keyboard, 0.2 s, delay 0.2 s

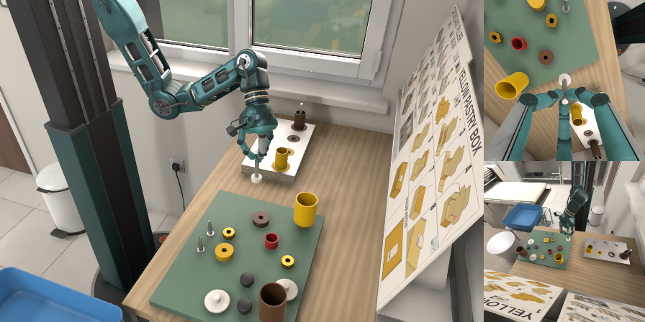R 37 612 811, 0 100 0, -25 0 97, 6, tips 0 -10 152, 10 6 152, -10 6 152. Base. Camera 810, 0 61 79, 100 1 0

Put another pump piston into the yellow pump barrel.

> d24 r6 w41 x6
